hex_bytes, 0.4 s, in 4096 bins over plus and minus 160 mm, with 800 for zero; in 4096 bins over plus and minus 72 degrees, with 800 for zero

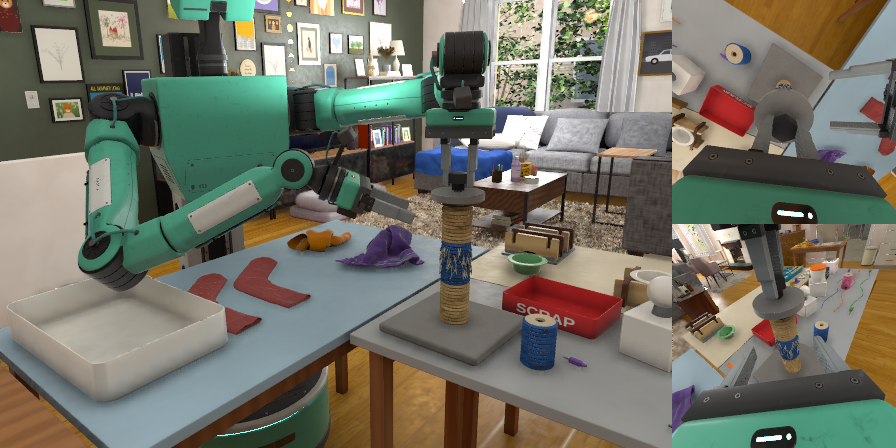R 115 219 891, 93 38 -3, -3 0 -100, 84. L 209 166 887, 0 100 0, -92 0 38, 30. Base. Camera 1098, -1 26 97, 100 3 0

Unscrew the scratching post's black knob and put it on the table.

8008008008008008003C88027F77FC7F37FA387D08800800800
